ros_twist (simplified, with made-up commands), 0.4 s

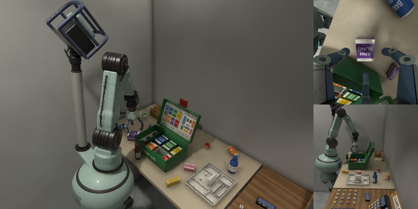R 254 175 100, 0 0 -100, 99 11 0, 86, tips 0 -51 146, 44 25 146, -44 26 147. Base. Camera -372 -780 962, 57 64 -51, 75 -67 -1

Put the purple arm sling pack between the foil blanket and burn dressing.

twist: {linear: {x: -0.004, y: 0.000, z: -0.067}, angular: {x: 0.00, y: 0.00, z: 0.00}}
gripper: {position: 0.086}
thumb: {thumb_x: 0.000, thumb_y: 0.000, thumb_z: 0.000}
index: {index_x: 0.000, index_y: 0.000, index_z: 0.000}
middle: {middle_x: 0.000, middle_y: 0.000, middle_z: 0.000}
cmd_vel: {linear: {x: 0.000, y: 0.000}, angular: {z: 0.000}}
